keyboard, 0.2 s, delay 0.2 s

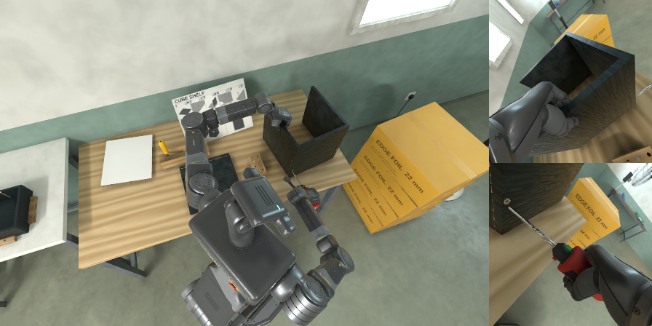R 299 1234 508, 1 100 -3, 87 0 50, 0, tips 18 38 119, 20 49 120, 5 43 119, -11 46 120, -28 61 110. L 169 1008 800, 0 100 0, -95 0 -31, 8, tips 13 -31 124, 20 -55 125, 2 -53 124, -12 -51 121, -27 -50 109. Base. Camera 2033, -1 86 51, 100 2 0

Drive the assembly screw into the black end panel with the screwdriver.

L> x8
